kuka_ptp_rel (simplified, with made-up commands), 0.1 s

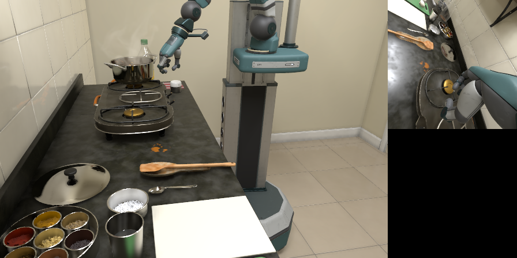R joints 61 14 126 6 -20, 293 -413 1059, -19 -8 -98, 70 -71 -7, 16, tips 17 25 106, 17 68 107, 6 43 75. Torso joints 716. Base. Camera 1446 -395 1343, -91 6 -41, 7 100 0

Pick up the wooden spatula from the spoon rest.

PTP_REL {A1 -2.75, A2 0.84, A3 0.33, A4 -1.70, A5 -0.95}
GRIP(15.9)
